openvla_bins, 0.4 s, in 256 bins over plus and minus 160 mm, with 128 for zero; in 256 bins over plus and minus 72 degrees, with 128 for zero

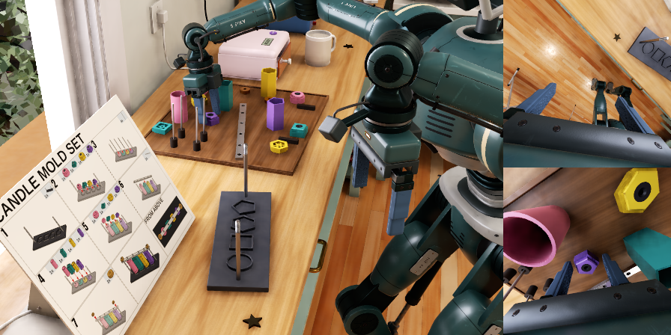R -110 -139 1701, 15 89 43, 49 -44 75, 55. L 173 46 899, 0 86 51, -25 -50 83, 110. Base. Camera 786, 0 -86 -51

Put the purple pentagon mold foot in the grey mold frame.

128 129 128 128 128 128 71 128 128 128 128 128 128 255 128 128 128
